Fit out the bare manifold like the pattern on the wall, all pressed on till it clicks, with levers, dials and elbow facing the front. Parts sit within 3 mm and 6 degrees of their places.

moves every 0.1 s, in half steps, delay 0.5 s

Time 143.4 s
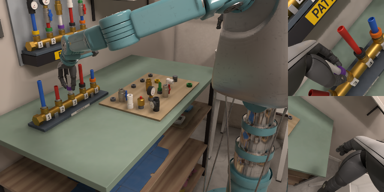C525 R606566595500600500436500577096t515488623i521606624m504606625e673568568 L425607504502600504571501430021t515474625i521438626m504437626e486537434

Lt500501500i500499500m500499500
Lt500501500i500499500m500498500
Lt500502500i500499500m500498500
Lt500503500i500498500m500497500
Lt500505500i500493499m500494500
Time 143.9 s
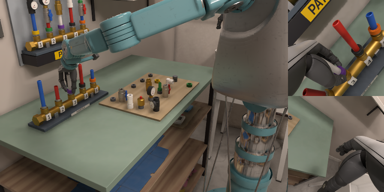C525 R606566595500600500436500577096t515488623i521606624m504606625e673568568 L425608504502600504571502430022t515474625i521437626m504437626e486537434

Lt500505500i500491499m500493500
Lt500502500
Li500497500
hold
Li500501500
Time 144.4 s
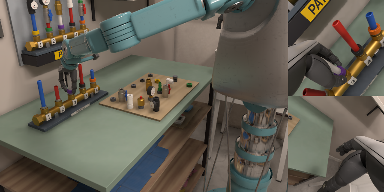C525 R606566595500600500436500577096t515488623i521606624m504606625e673568568 L425608504502600504571501430028t515477625i521434626m504434626e486537434

L500496500
L500482500
L498460501
L498424501
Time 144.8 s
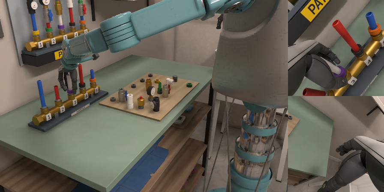C525 R606566595500600500436500577096t515488623i521606624m504606625e673568568 L425608504502600504571502430038t515480625i521426626m504427626e486537434

L505396502
L533390513498504501500e495450467
L566406527498508501500
L598450540500512500500
L620492549499512498500
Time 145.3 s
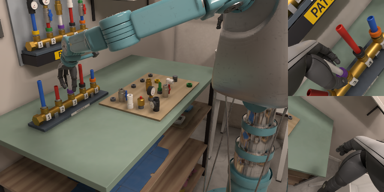C525 R606566595500600500436500577096t515488623i521606624m504606625e673568568 L425602504502600504571502430037t515480625i521427626m504427626e485533431

L628522552497514499500
L628530552498516501500
L628534552499516498500
L629532554499516498500e497526537
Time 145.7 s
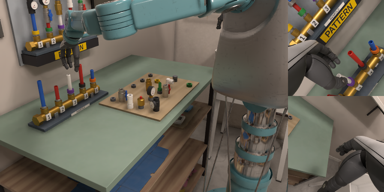C525 R606566595500600500436500577096t515488623i521606624m504606625e673568569 L434582508501600504569502427037t515480625i521427626m504427626e485526425

L627532553500518500500
L627532553498518501500
L628534552498518501500
L628532552500518500500
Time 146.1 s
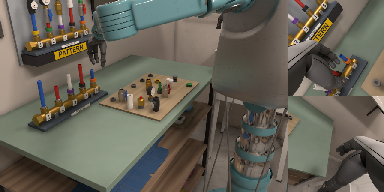C525 R606566595500600500436500577096t515488623i521606624m504606625e672568569 L461586519501600502561501420037t515480625i521427626m504427626e485530427

L628532550500518500500e516546576
L626530551498516501500
L627532553498516501500
L628532552498516501500
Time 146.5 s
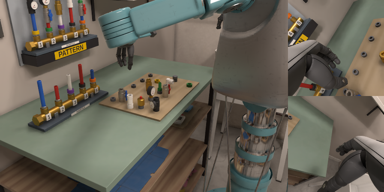C525 R606566595500600500436500577096t515488623i521606624m504606625e673568569 L488593530501600501550501414037t515480625i521427626m504427626e486538439

L628532552500514500500e551546591
L626530551500512500500e560538589
L614528546500510500500e563534578
L597524538500508500500e559528565
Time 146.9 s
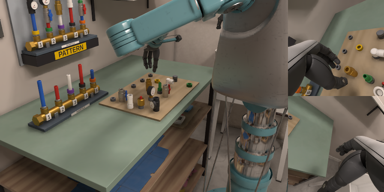C525 R606566595500600500436500577096t515488623i521606624m504606625e672568569 L515599541500600500539500408037t515480625i521427626m504427626e491549456

L568518528500506500500
L543510517
L519504509
L505502502
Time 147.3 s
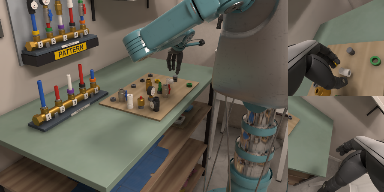C525 R606566595500600500436500577096t515488623i521606624m504606625e673568568 L542606553500600500530500405037t515480625i521427626m504427626e503557475

hold
hold
L499520498
L499544498
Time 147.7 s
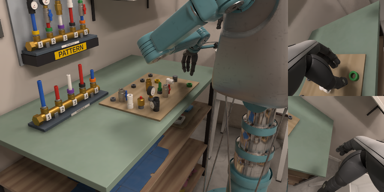C525 R606566595500600500436500577096t515488623i521606624m504606625e673568569 L555609558499600499527500404037t515480625i521427626m504427626e510560482

L500562500
L500566500502502499500
L500554500
L499536498t500496500i500504500m500504500
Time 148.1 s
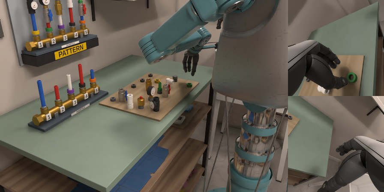C525 R606566595500600500436500577096t515488623i521606624m504606625e673568569 L556611558500600500527500404037t515480625i521427626m504427626e511561481

L500516500t500494500i500506500m500506500
Lt500494500i500506500m500506500
Lt500494500i500506500m500506500
Lt500494500i500506500m500506500
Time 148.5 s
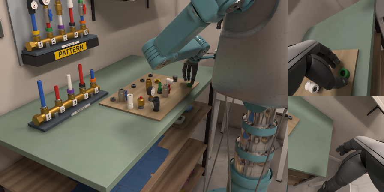C525 R606566595500600500436500577096t515488623i521606624m504606625e673568569 L555623558500600500526500403037t515480625i521427626m504427626e514566479

Lt500494500i500506500m500506500
Lt500497499i500502499m501502499
Lt501492498i500504499m501502499
Lt501488497i499506498m500503498
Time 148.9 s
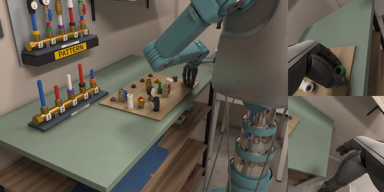C525 R606566595500600500436500577096t515488623i521606624m504606625e673568569 L556625558500600500526500403025t515474625i521434626m504434626e514566478

Lt501485496i499509497m500504498
L500498500m500505498
L497482499500498500500e492490506
L491464495
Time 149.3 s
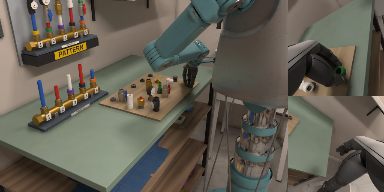C525 R606566595500600500436500577096t515488623i521606624m504606625e673568569 L555625558500600500526500403022t515474625i522436626m504437626e514566478

L463444482500494500500
L429434467500490500500
L402442451499486498500e430460440
L385456444497484499500e429456425
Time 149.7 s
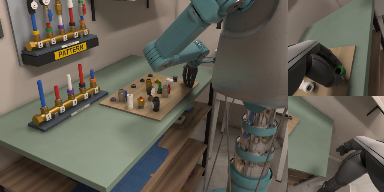C525 R606566595500600500436500577096t515488623i521606624m504606625e673568569 L555624558500600500526500404020t515472625i521437625m504437626e514566479

L377466441498482501500e438456414
L374470440500482500500e446454408
L374472438500480500500e455452409
L374472438500478500500e465450412
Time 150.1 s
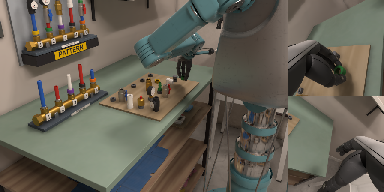C525 R606566595500600500436500577096t515488623i521606624m504606625e673568569 L542612551500600500533500405020t515472625i521436625m504437626e503559471

L374472440498478501500e474448417
L376472439498476501500e481448423
L376474439500476500500e487448426
L374474440500476500500
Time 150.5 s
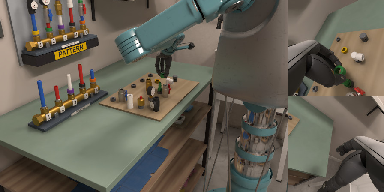C525 R606566595500600500436500577096t515488623i521606624m504606625e673568569 L516605538500600500545500411020t515472625i521436625m504437626e491550452

L374472438498476501500
L374472440499476503500
L374472440501476502500
L374472438500478500500
